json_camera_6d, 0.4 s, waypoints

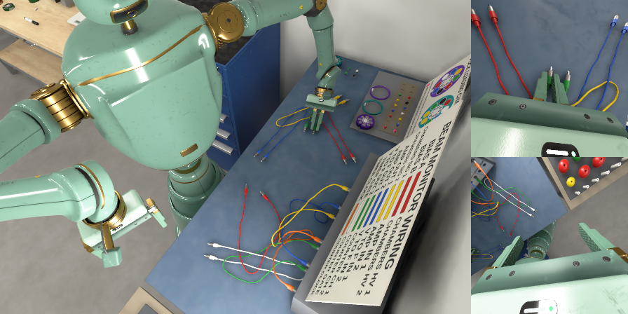R -205 165 630, 11 56 82, -83 51 -23, 110. L 317 -120 1224, -16 94 30, -92 -25 29, 11. Base. Camera 993, -11 -56 -82
{"right": {"position": [-0.205, 0.165, 0.630], "rotation": [0.549, 0.656, -0.518, -0.828, 0.510, -0.231], "gripper": 0.110}, "left": {"position": [0.317, -0.120, 1.224], "rotation": [-0.352, 0.225, -0.909, -0.922, -0.253, 0.294], "gripper": 0.011}, "base": [0.000, 0.000, 0.000]}

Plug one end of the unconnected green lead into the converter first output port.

{"right": {"position": [-0.205, 0.165, 0.630], "rotation": [0.549, 0.656, -0.518, -0.828, 0.510, -0.231], "gripper": 0.110}, "left": {"position": [0.317, -0.119, 1.224], "rotation": [-0.351, 0.226, -0.909, -0.922, -0.254, 0.293], "gripper": 0.000}, "base": [0.000, 0.000, 0.000]}
